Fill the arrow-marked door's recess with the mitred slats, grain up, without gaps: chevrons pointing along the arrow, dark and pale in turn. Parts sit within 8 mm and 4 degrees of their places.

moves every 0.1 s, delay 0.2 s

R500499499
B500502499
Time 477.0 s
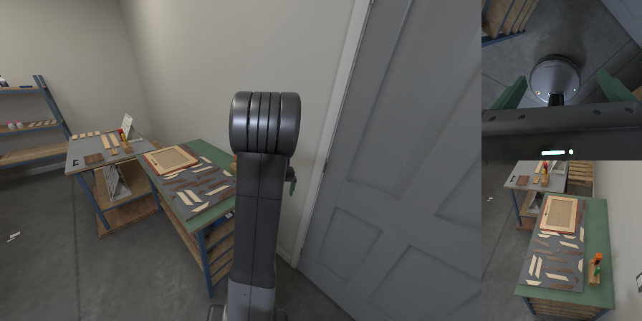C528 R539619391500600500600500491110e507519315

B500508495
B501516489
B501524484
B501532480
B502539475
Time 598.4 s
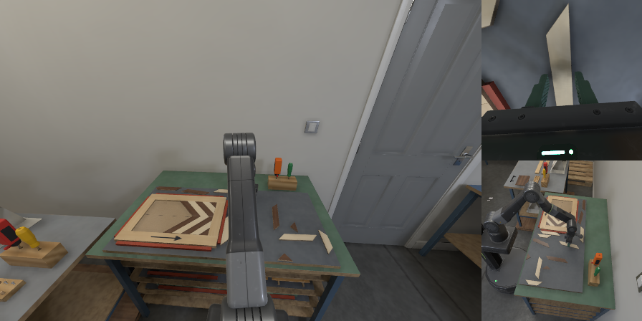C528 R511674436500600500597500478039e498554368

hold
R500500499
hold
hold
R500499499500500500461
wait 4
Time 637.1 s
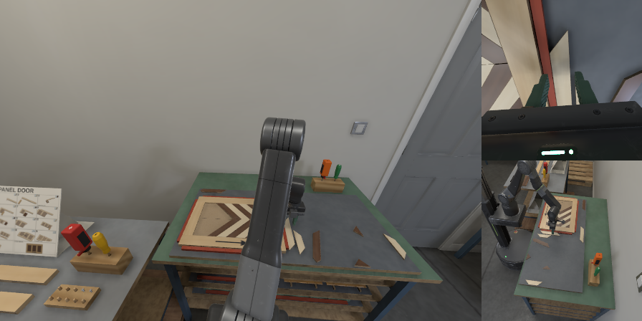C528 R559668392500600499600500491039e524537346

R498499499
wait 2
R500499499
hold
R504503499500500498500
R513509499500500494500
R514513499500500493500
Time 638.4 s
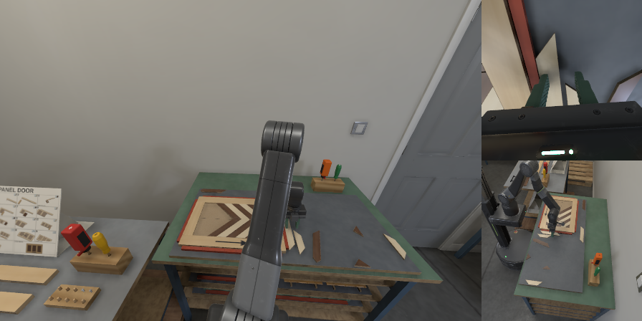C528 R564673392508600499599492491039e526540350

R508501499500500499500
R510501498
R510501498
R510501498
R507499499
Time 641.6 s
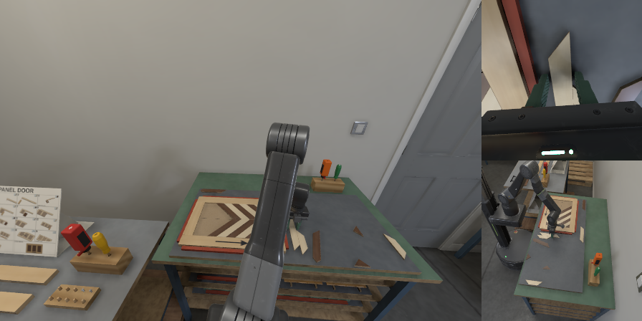C528 R565675392500600500600500490031e529542350

hold
R500495499
R500486499
R494479500501501500500
R484478500501503500500
R471482501500506499500
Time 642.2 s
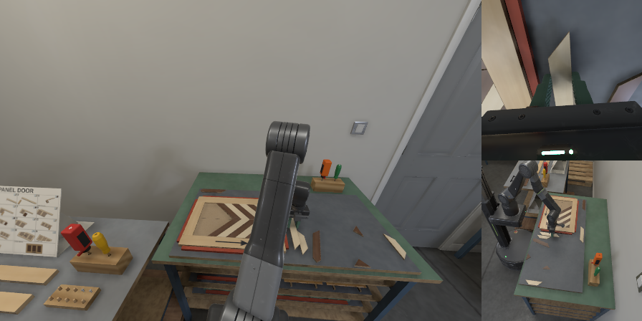C528 R563669392499600500599501489030e527539347

R459487501499510500500
R449492502500512500500
R443497502500513500500
R440499502500514500500
R440500502500515501500
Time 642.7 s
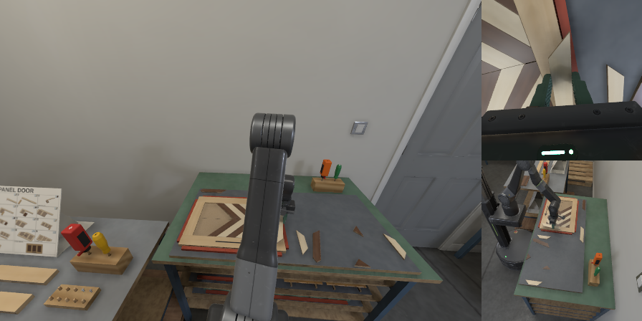C528 R542664394501600500596499472030e514533344

R441499502500515501500
R441499502500514501500
R440499502501514501500
R440499502501514501500
R440501502500514501500
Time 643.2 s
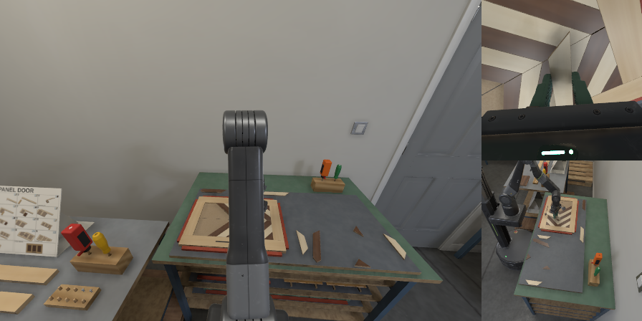C528 R510664396501600500585500447030e497531342

R440503502500514501500
R444504502500514501500
R452505502500512501500
R463505502500509501500
R476504501500506500500
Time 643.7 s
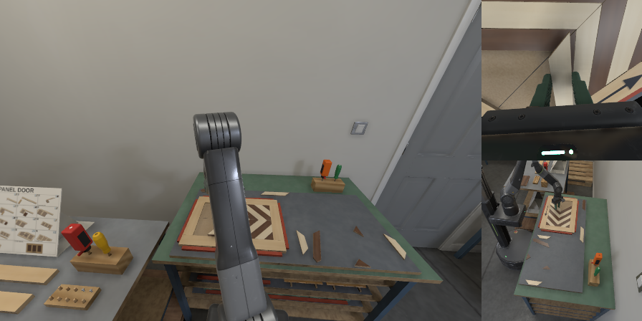C528 R478666398500600500568500426030e482533342

R487502500500503500500
hold
hold
R501499499
hold
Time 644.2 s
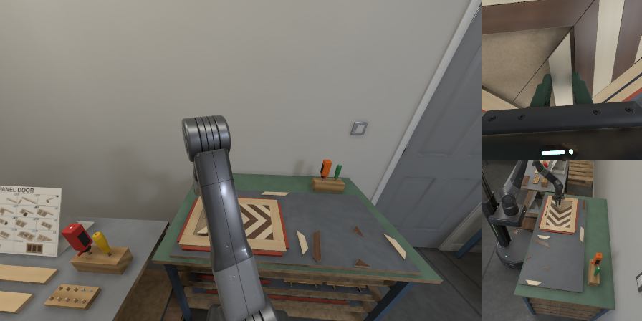C528 R473668398500600500565500424030e478535343

hold
hold
R502499499
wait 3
R500504499
R499508499
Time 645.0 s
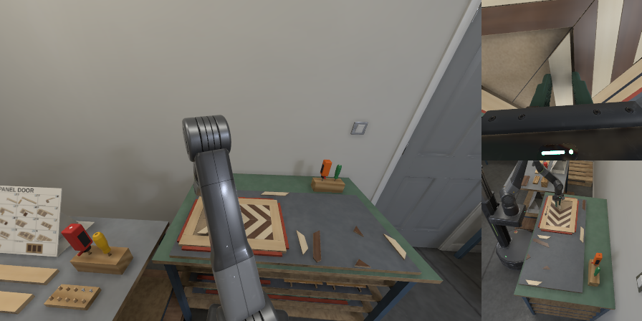C528 R473667398500600500565500424030e478535343

R500509499
R501507499
R503504498
R505500496
R505499496
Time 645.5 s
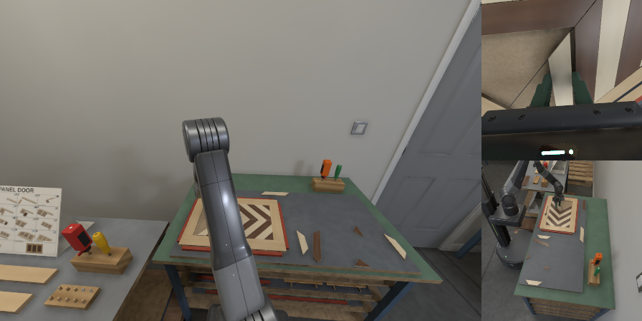C528 R473671398500600500565500424030e477537345

R504499496
hold
hold
hold
R501500498500499500510
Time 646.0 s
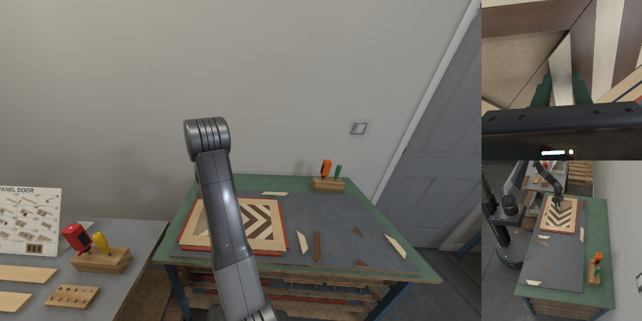C528 R474671397500600500564500423030e478536345

R501500498500499500509
hold
hold
hold
hold
hold
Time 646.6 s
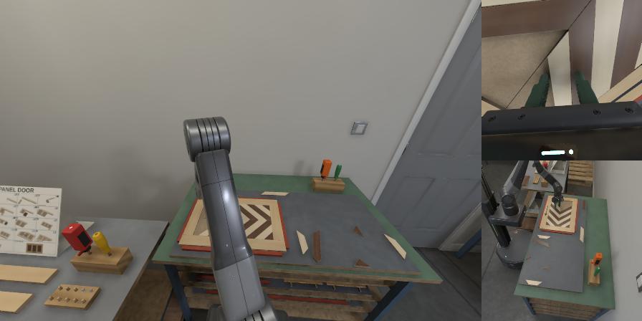C528 R475671397500600500565500424039e478536345

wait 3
R505494503500502500500
R512488508500503500500
R522486515500506500500
R531487522500509500500
R539490529500511500500
R545494534500512500500
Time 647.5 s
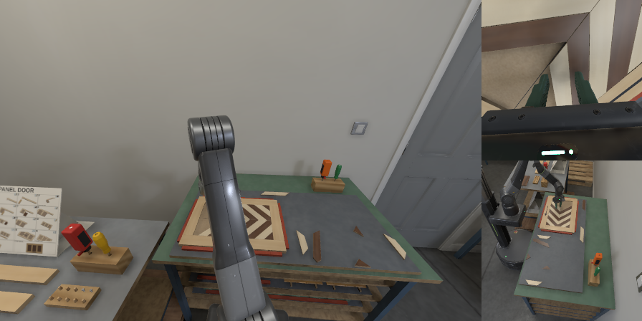C528 R483666404500600500558500418039e484535346

R548497536500513500500
R549498536500513500500
R548499535501513500500
R548499535501513499500
R548499536500513499500
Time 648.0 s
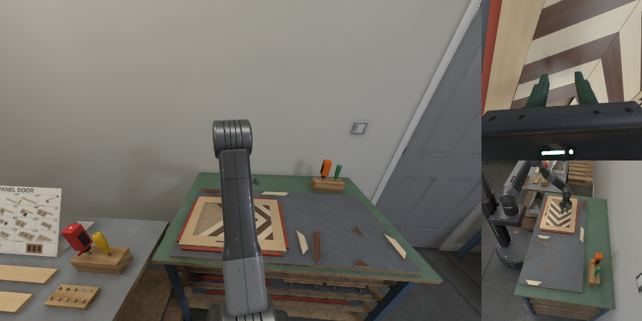C528 R506665420499600499539500408039e497542356

R548500536500513500500
R547500536501513500500
R547499536501513499500
R547501536501513499500
R547504535500513500500
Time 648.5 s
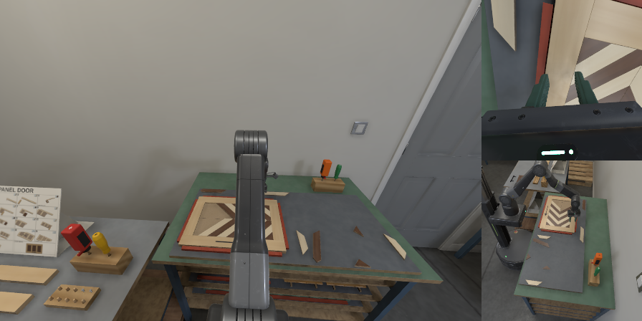C528 R534665442500600500513500401039e510555368

R542505531500512500500
R534505525501510500500
R523504518501506499500
R515502511501504499500
R507501505
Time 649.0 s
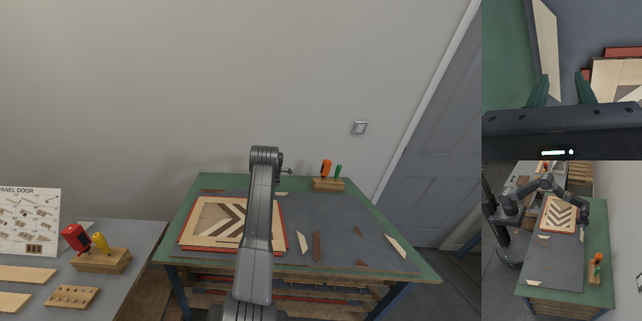C528 R554667456499600500494500400039e521572378

hold
hold
R499499499500500500500
R499499499
R499500499
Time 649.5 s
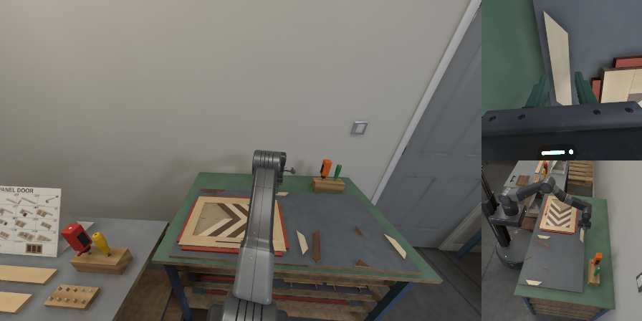C528 R557668458500600500492500400039e522574379

R499507499
R499514500
R499515500
R499511500
R499507499
R499504499
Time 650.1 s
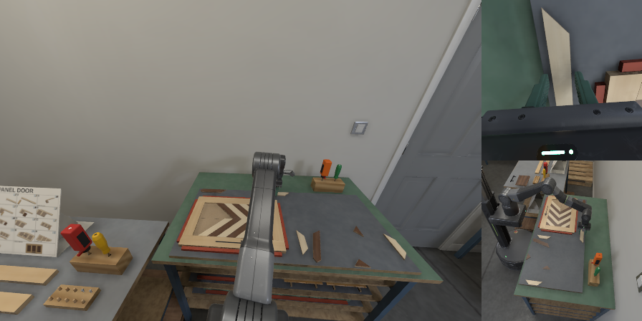C528 R557674458500600500492500400039e522577380

hold
hold
R500499499
hold
R500499499500500500461
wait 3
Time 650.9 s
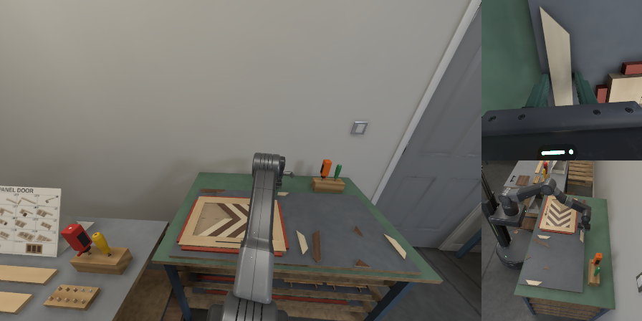C528 R557675458500600500492500400036e523577381

hold
hold
R499497499
R499489499
R498481498
R491477495500502500500
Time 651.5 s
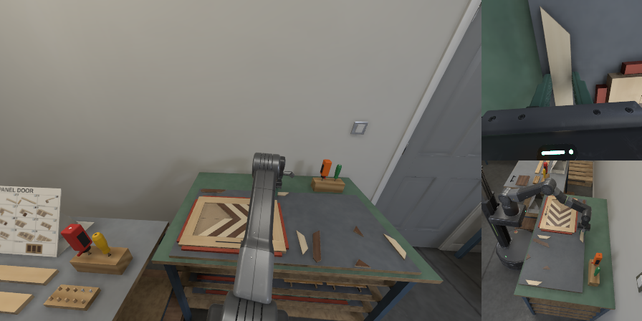C528 R556674458500600500492500400030e522576380

R480478490500505500500
R467483485500508501500
R457489480500511501500
R449494477500513501500
R445497475500514501500
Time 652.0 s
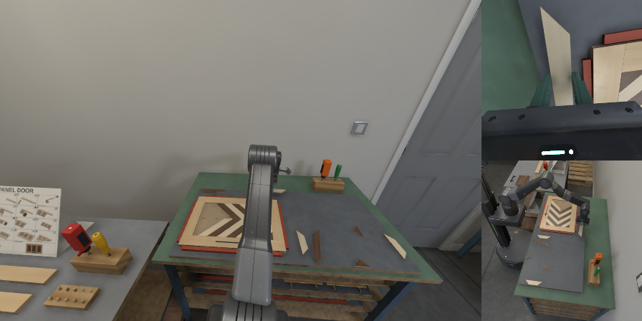C528 R543664453499600500480500402030e515564374

R444499474500515501500
R445499474500515501500
R445499474500515501500
R445499474500514501500
R445499474500514501500
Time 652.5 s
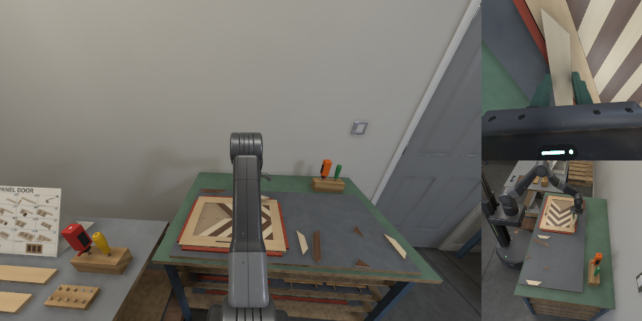C528 R514664440498600501454500411030e500551365

R445500475500515501500
R444501475501515501500
R446503475501514501500
R452504477500512501500
R460505481500511501500
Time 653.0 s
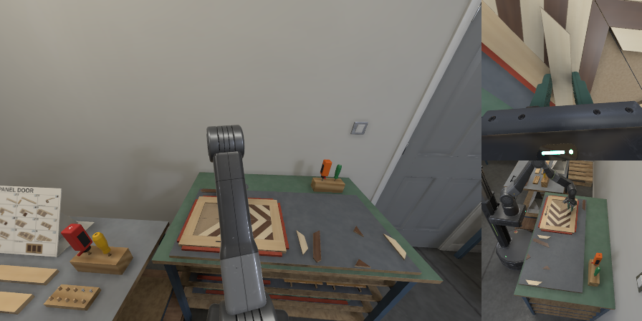C528 R484665427498600503432501427030e485544357

R472504487500508501500
R483502491500504501500
R493501495500502501500
hold
hold
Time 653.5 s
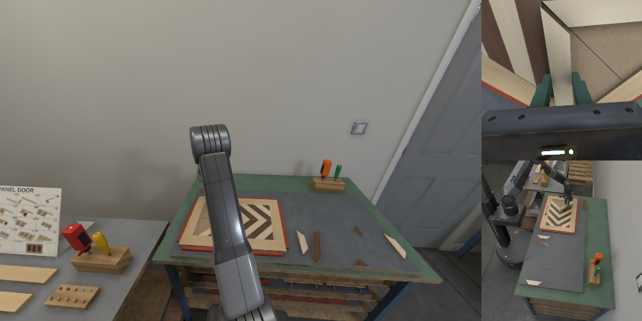C528 R470667421497600503423500436030e478543354

hold
R501502500
R501506500
R501509500501500500500
R501508499
R504505497
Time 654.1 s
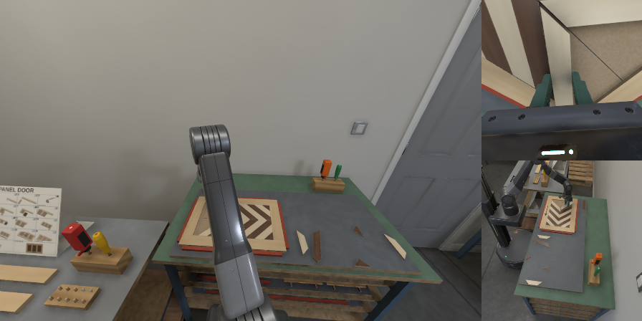C528 R470669422497600503423500436030e477544355

R506501496
R506499496
R505499497
R503500498499500499500
R502501498497500498500
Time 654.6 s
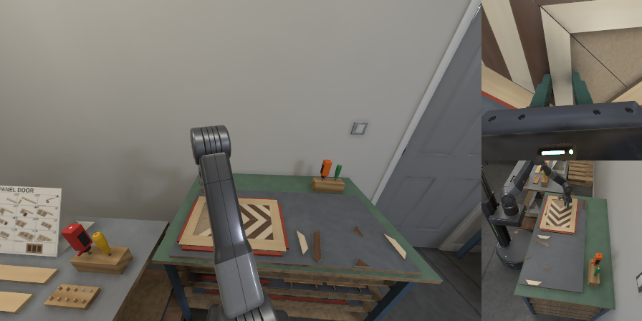C528 R472671421497600504423500436030e478544355

R502501498497500497500
R502500498498500497500
hold
hold
R502499498499500500510
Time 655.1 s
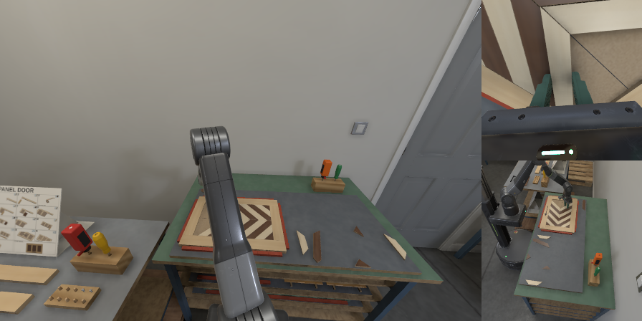C528 R472671420500600501423501436030e477545356

R502499498499500500509
hold
hold
hold
hold
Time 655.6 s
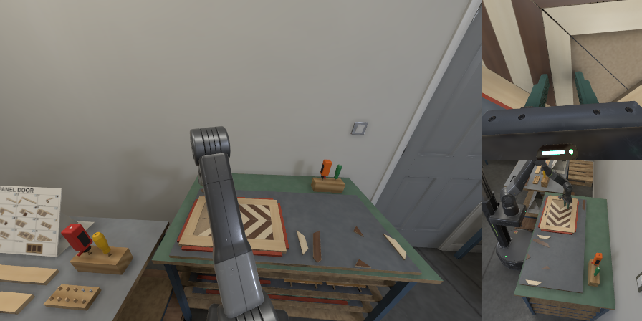C528 R472671420500600500423500436039e477545356

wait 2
R498494505500497500500
R496488512500494500500
R491486524500488500500
R487487534500483500500
R483491545500478500500
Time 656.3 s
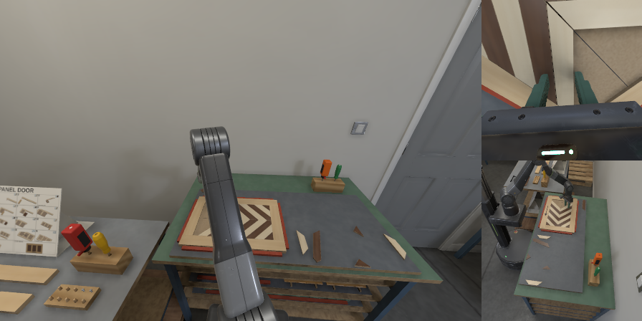C528 R470667426500600500430500429039e477547358

R481494551500475500500
R479499554500474500500
R479503553501474500500
R482505547501477501500
R485505539501481501500
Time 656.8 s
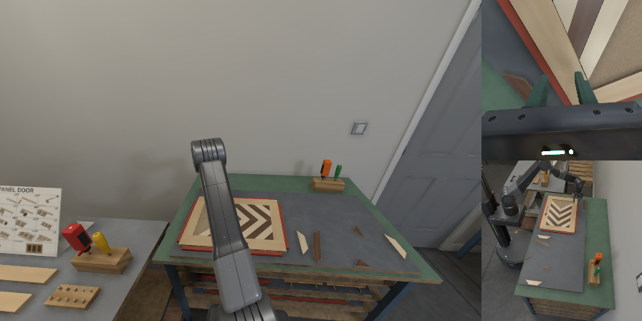C528 R461665450501600499464500407039e471565371

R490503528501486500500
R494502517501491500500
R498500507
R500500502
hold
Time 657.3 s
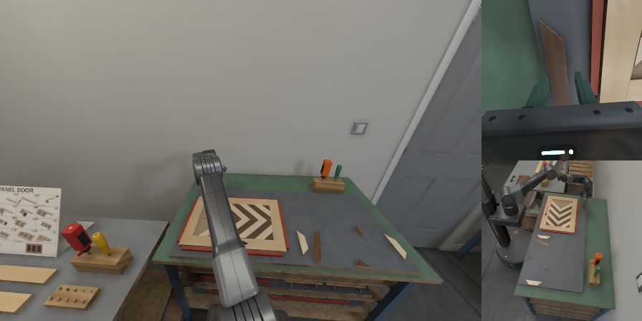C528 R455668467500600500491500400039e469581379

R501499499500500500500
hold
R500500499
R499507500
R499514501500499501500
R500515500
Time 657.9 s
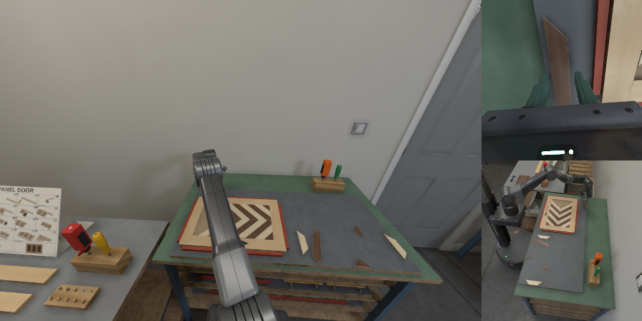C528 R455670467500600500491500400039e468582380

R501511499500500500500
R500506499
R500503499
R501501499
hold
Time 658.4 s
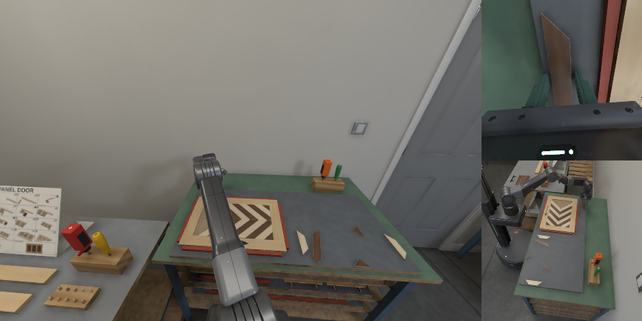C528 R455675468500600500491500400039e468586381

hold
hold
R501499499500500500461
hold
hold
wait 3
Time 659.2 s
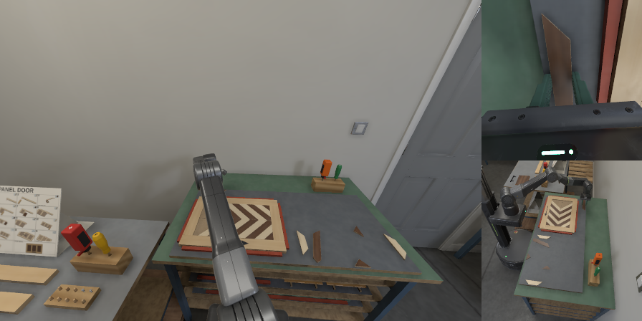C528 R455675468500600500491500400030e468586381

R500493499
R500484499
R501478494500502500500
R503477486500506500500
R505480474500512500500
R507485462500517499500
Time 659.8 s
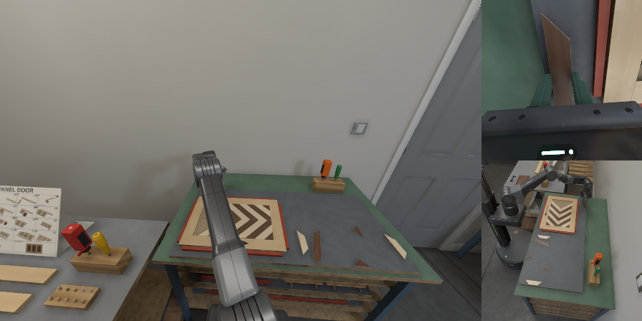C528 R455668465500600500487500401030e469579378

R508491454500521498500
R509496449499523498500
R509500446499524499500
R509502446499525499500
R509503449499523499500
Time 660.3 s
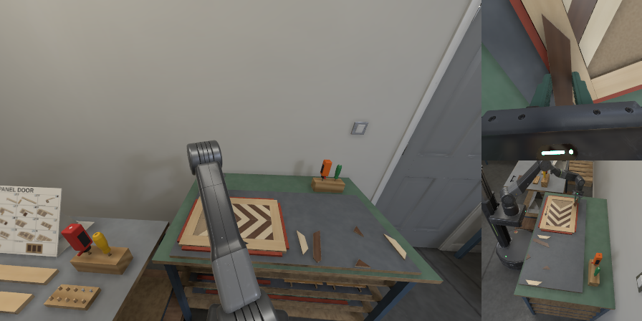C528 R459664438502600499447500415030e470556364

R508504456499520499500
R506504466499516499500
R504503477499511499500
R502502487499506500500
hold
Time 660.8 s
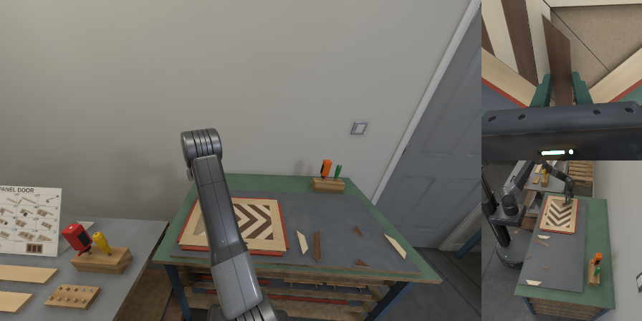C528 R461666421503600497425501434030e471546354

R501499498
hold
hold
R501503500
R501507500
R501509500
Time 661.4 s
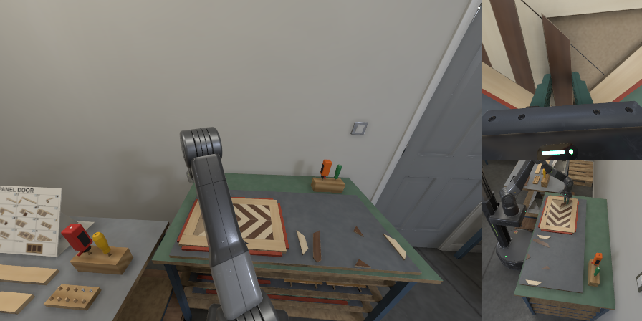C528 R461667419503600496423500436030e471546354

R501508500
R502504501
R502500502
R502499502
hold
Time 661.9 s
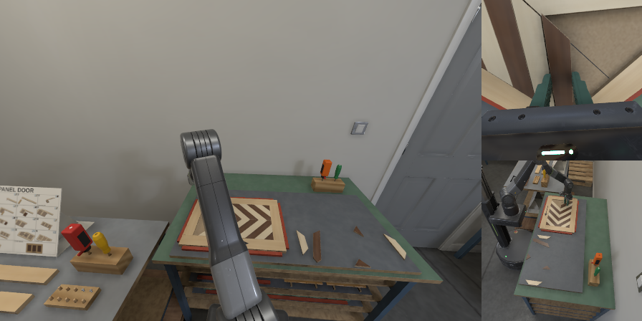C528 R462671420503600496423500436030e471548356

R501500501502499501500
R501500500503500502500
R502500500503500502500
hold
R501500500501500501500
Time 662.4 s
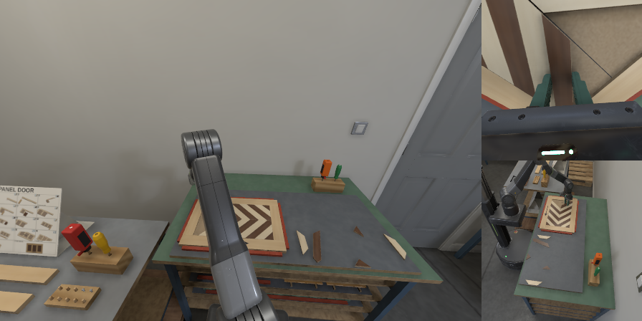C528 R462671421501600499423500436030e472547356

hold
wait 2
R501499500501500500510
R501499500501500500509
hold
hold
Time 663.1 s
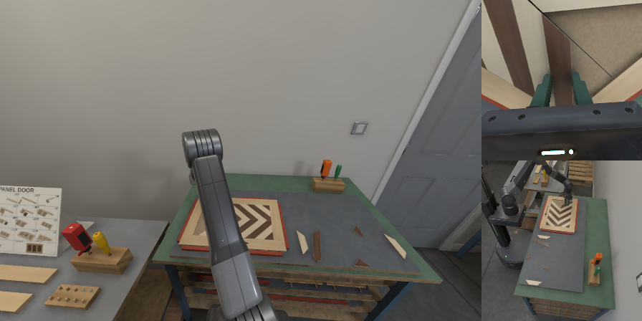C528 R462671421500600500424500436030e472547356

hold
hold
hold
hold
R507494496500497500500
R515488493500493500500
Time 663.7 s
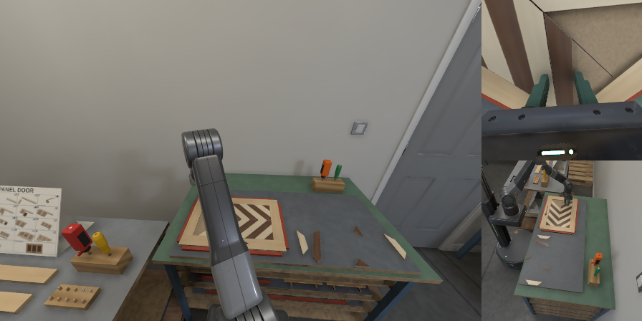C528 R462671421500600500424500435039e472547356

R527485489500488500500
R538487485500483500500
R549491480500477500500
R556494477500474500500
R560496476500473500500
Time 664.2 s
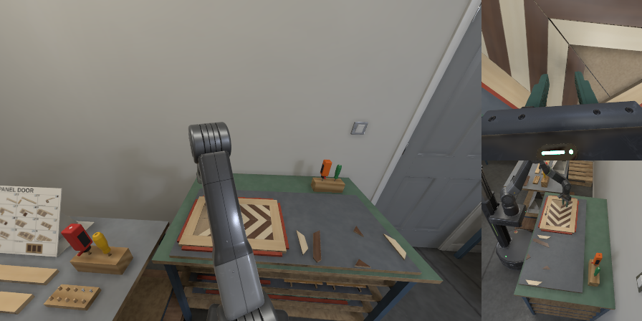C528 R478666414500600500443500418039e481539350

R560498476500472500500
R559499476500472500500
R559500476500472499500
R559499476500472499500
R559499475500473499500
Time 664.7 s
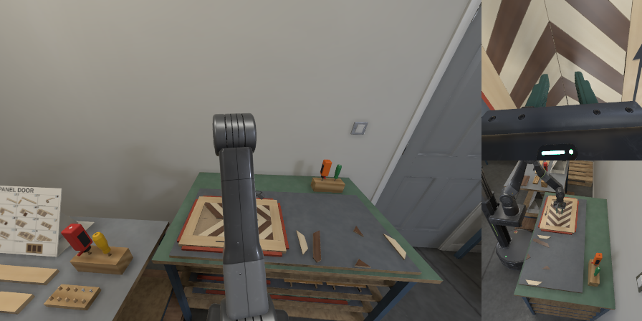C528 R513665400499600501496501400039e497533345

R559499476500473499500
R559500476499472499500
R559500476499472499500
R559499476500472499500
R559499476500472500500
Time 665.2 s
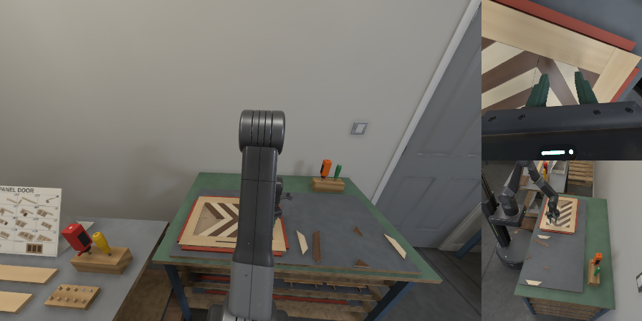C528 R541665388499600500541500409039e514531341

R559500476500472499500
R559502476500472499500
R558503477500473499500
R552505479499476499500
R544505483499480499500
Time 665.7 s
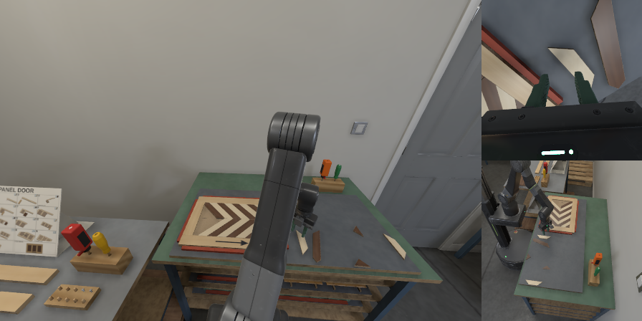C528 R575666373499600500583501445039e531533337

R530504488500485499500
R519503493500491499500
R508501496500496499500
hold
hold
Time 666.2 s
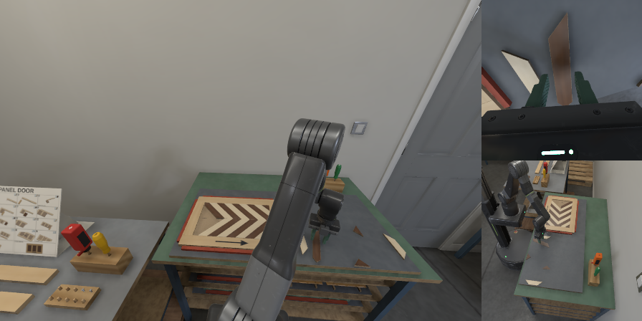C528 R586668369499600500593500462039e540536336

R499499500
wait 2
R498499500
hold
R498499500
hold
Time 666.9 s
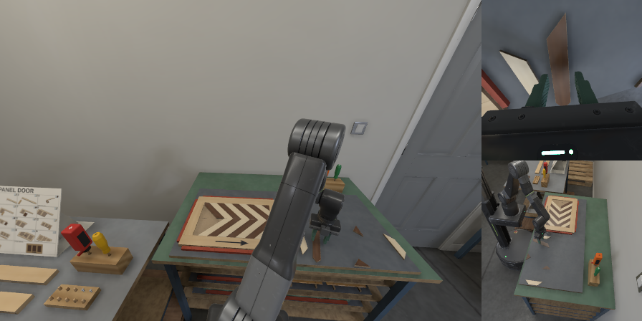C528 R586668369500600500593500462039e540536336

hold
hold
R498508499
R498515499
R498516499
R499511499
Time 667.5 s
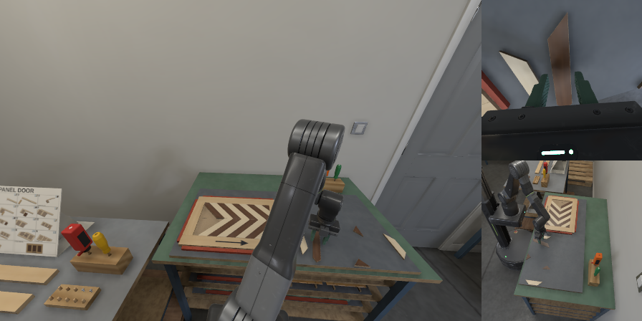C528 R586671369500600500593500462039e541537338

R499507499
R499504499
hold
hold
hold
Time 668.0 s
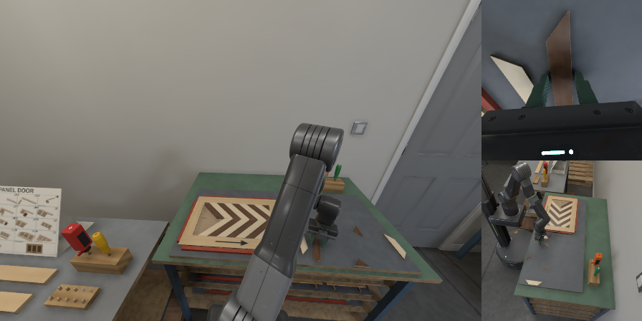C528 R586675369500600500593500462039e543539340

R499499500500500500461
hold
hold
hold
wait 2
R499494499
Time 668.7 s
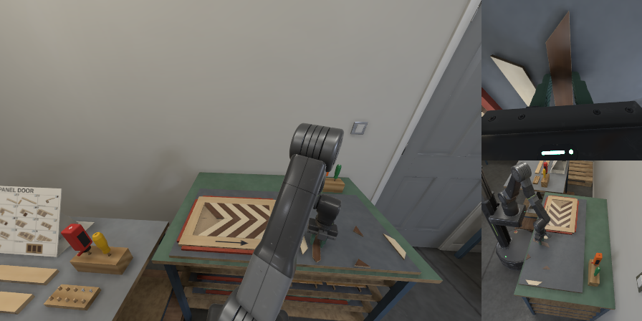C528 R586675369500600500593500462030e543540340

R499485499
R493478500
R483476502500502500500
R469481504499504500500
R455487507499505500500
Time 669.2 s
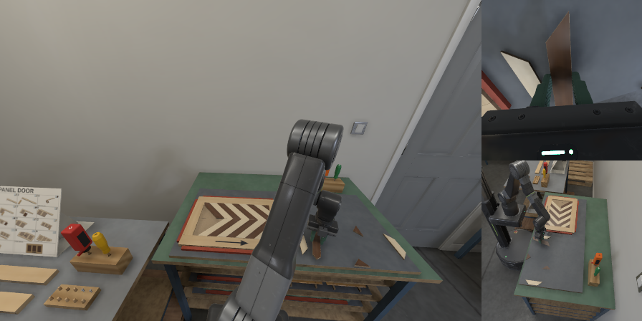C528 R581666370500600500592500460030e538535336

R444492510500505500500
R437496511500506501500
R435499511500507501500
R434500511500507501500
R434499511500507501500
